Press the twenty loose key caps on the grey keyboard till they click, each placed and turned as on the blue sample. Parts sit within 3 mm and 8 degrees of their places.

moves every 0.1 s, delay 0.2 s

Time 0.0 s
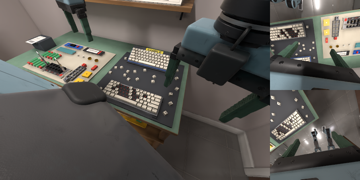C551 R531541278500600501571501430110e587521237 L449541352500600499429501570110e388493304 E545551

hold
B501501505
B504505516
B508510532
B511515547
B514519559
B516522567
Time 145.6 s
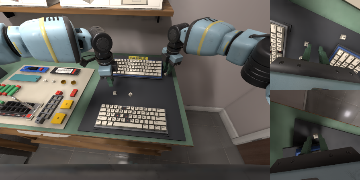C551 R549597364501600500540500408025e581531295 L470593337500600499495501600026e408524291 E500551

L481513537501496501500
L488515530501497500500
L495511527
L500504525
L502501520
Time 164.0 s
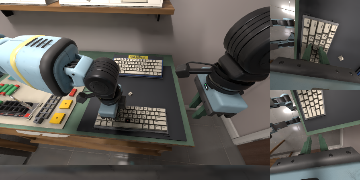C551 R547569284500600500510500600025e622518269 L482595291500600500511500599026e406522290 E500551

L499494490495500501500
L499497488494500501500
L499502490495500500500
L499508494
L499508498
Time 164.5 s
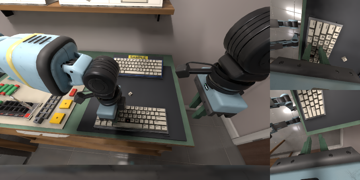C551 R547569284500600500510500600025e622518269 L482593287499600494511506599026e406522290 E500551

L500504500
hold
hold
L500497501500498500500
L501491503500495500500
L504489511502489500500
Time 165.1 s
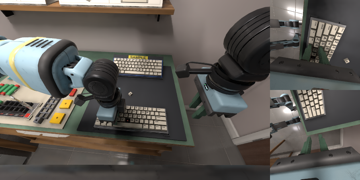C551 R547569284500600500510500600025e622518269 L482595287499600493511507599025e406523290 E500551

L507492520503482500500e508492501
L512497531504476500500e512492503
L516499541504472501500
L517500547503470501500
L518501548502469500500
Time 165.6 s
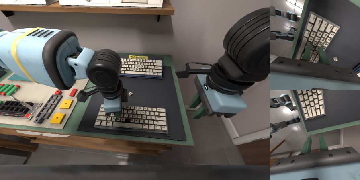C551 R547569284500600500510500600025e622518269 L485591295501600497485503599026e409520290 E500551

L516503544501472500500
L514504538501476500500e523503506
L510503527501483500500
L506501516501490500500
L503500507501495499500
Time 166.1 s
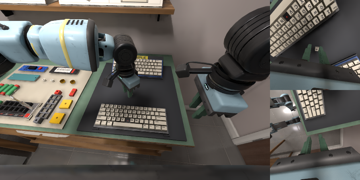C551 R547569284500600500510500600025e622518269 L494592318500600500438500578026e421522294 E500551

hold
L500500501500500500500
hold
hold
hold
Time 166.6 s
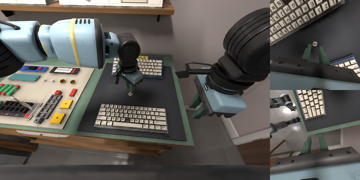C551 R547569284500600500509500600025e622518269 L495592322500600500430500572026e424522295 E500551

L500506500
L500513500500501500500
L500519501
L500521501
L500517501
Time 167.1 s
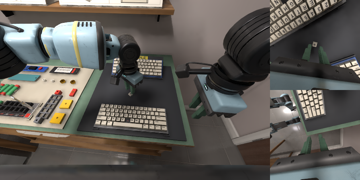C551 R547569284500600500510500600025e622518269 L495595323500600500431500572026e425524295 E500551

L500512500
hold
L500502500
hold
hold
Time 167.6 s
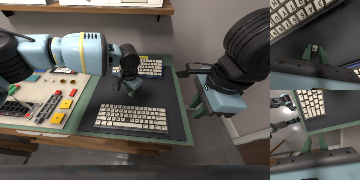C551 R547569284500600500510500600025e622518269 L496602323500600500431500572025e425528296 E500551

L500502500500500500489
hold
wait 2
L499498500500502500500
L500491500500506500496e500491499
L500481496500514500500
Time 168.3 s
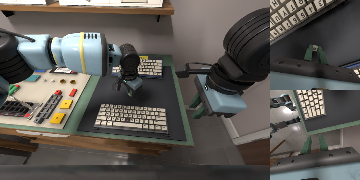C551 R547569284500600500510500600025e622518269 L496602323500600500431500573018e425528296 E500551

L500475490500526500500
L500477483500538500500
L499486477500548501500e491493497
L499493472500554501500e493496498
L499497469500556501500e491499498
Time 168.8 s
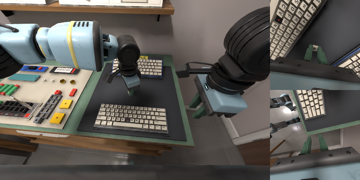C551 R547569284500600500510500600025e622518269 L496592318500600500471500596018e423523295 E500551

L499500468500556501500e493502499
L498501468500556500500e494503499
L499501468499556500500e495502499
L498503467499556501500e495501499
Re499501500 L498504470500553501500e497502501
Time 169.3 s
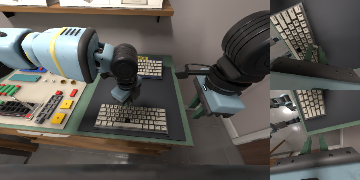C551 R547570285500600500510500600025e622518269 L495592301500600500568500573018e418524294 E500551

L498505473500548500500e498506501
L499504479500538500500e500504500
L499505486499525500500e500504501
L500501493500513500500
L500500497500505500500
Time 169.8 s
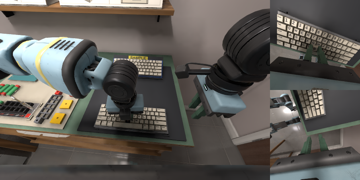C551 R547569284500600500509500600025e623518269 L494594287500600500600500497018e417525294 E500551

hold
hold
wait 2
L500501500500499500500
L500502500500498500500
L500503499
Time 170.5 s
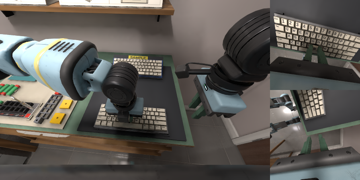C551 R547569284500600500510500600025e622518269 L494594286500600500599500490018e417525294 E500551

L500503499
L500502500
hold
hold
L500500500500500500514
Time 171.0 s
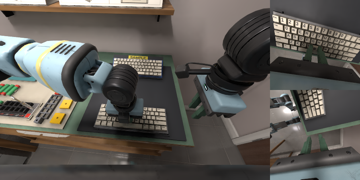C551 R547569284500600500510500600025e622518269 L494595286500600500600500492018e418526294 E500551

L500500500500500500508
hold
hold
hold
L496496500500500502500
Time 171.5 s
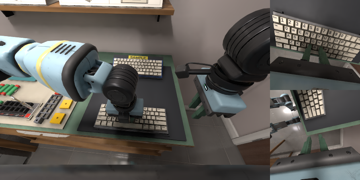C551 R547569284500600500510500600025e622518269 L494595286500600500600500492026e418526294 E500551

L492494501500500504500
L488495501501500505500
L487499502501500505500
L491505501
L497509501
L500507500500500501500
